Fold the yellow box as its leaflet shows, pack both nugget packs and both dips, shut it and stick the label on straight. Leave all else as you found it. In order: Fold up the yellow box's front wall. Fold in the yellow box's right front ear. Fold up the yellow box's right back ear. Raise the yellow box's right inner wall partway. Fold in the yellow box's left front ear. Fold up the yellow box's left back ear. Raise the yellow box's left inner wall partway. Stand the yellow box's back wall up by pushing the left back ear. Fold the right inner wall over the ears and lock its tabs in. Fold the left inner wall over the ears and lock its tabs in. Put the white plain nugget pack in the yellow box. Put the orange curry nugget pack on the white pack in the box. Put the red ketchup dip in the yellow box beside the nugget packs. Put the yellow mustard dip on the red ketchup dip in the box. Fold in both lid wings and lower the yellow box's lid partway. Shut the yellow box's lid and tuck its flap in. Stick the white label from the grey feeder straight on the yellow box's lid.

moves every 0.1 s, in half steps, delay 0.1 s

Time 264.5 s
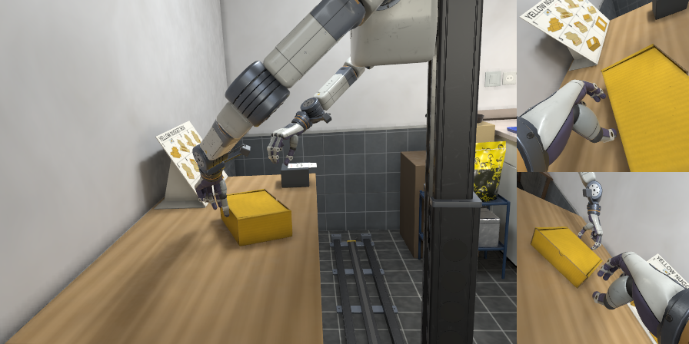C514 R515579602473594479422466447033t515523625i523571626m507571625r490540566l479539560e604495660 L466599547515599507540500408068t515495624i523412625m506411625r490459566l479461559e500513456

R523502532498498504500
R525500534496496504500
R541502552495492507500
R559504573493488511500
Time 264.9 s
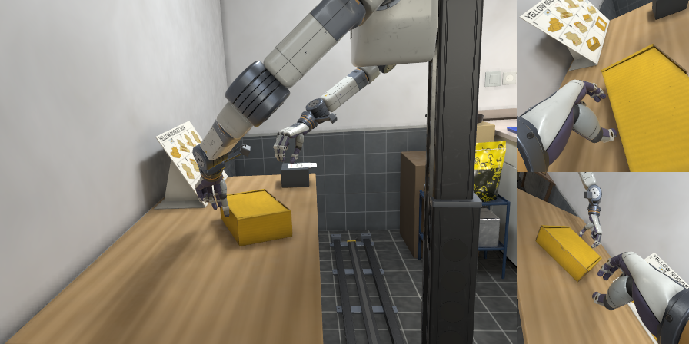C514 R520579609471593477425463446033t515523624i523571626m507571625r490540566l479539560e617499654 L467599547515599507540500408068t515495624i523412625m506411625r490459566l479461559e500513456

R571504585493488513500
R569502586493490515500
R564502580495508513500
R559502571495526511500e561508448
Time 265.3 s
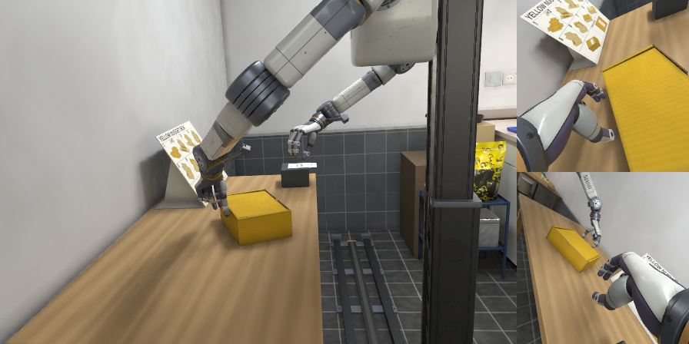C514 R533579625465589470433454442034t515523624i523571626m507571625r490540566l479539560e629501647 L467599547515599507540500408068t515495624i523412625m506411625r490459566l479461559e500513456

R558504563497536508500
R558504563497538508500
R558504563497538508500
R557504565497538510500
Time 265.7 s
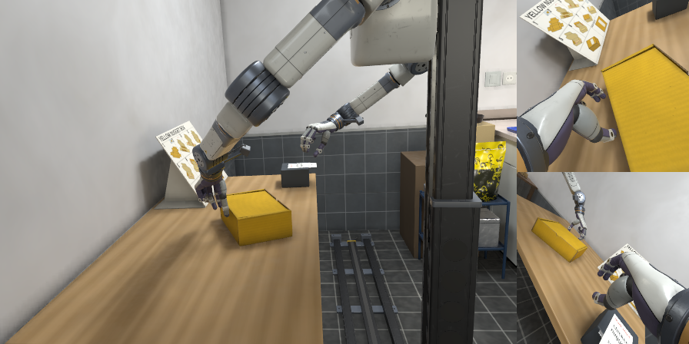C514 R545580639453585477425448459034t515523624i523571626m507571625r490540566l479539560e641502636 L467599547515599507540500408068t515495624i523412625m506411625r490459566l479461559e500513457

R557504565499538510500
R559504565497538508500
R557506565497538508500
R548510564497538508500
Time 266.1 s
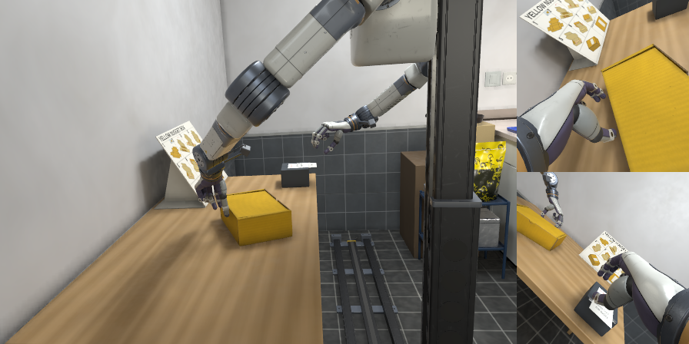C514 R557580653443581489421442482034t515523624i523571626m507571625r490540566l479539560e649505624 L467599547515599507540500408068t515495624i523412625m506411625r490459566l479461559e500513457

R521522552497538508500
R494534541499536508500
R486528523499524506500
hold
